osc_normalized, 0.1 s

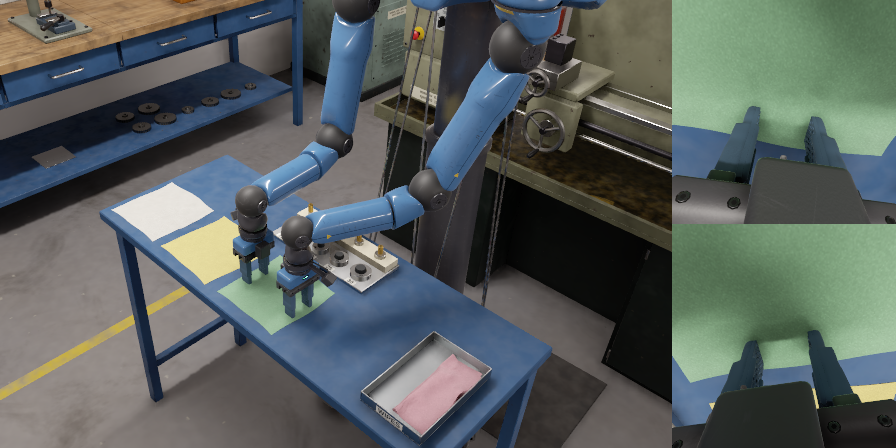R 507 -194 13, 0 0 -100, 100 -7 0, 44. L 520 -30 13, 0 0 -100, -100 7 0, 44. Base. Camera 1381 793 1141, -62 -51 -59, -65 76 3

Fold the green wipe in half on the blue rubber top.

[0.000, 0.000, 0.000, 0.000, 0.000, 0.000, 0.19, 0.005, 0.001, 0.002, -0.004, -0.011, 0.000, 0.19, 0.000, 0.000, 0.000]
